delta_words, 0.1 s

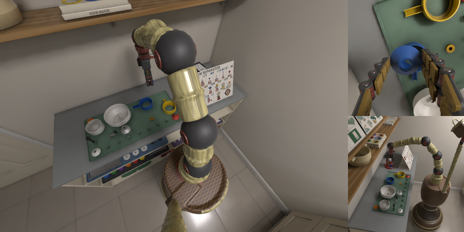R -175 572 657, -1 100 -1, 25 0 -97, 57. Base. Camera 821, 0 85 53, 100 0 0

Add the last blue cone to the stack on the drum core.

R right 39 up 4 away 40 ccw 2 tipright 1 close 6
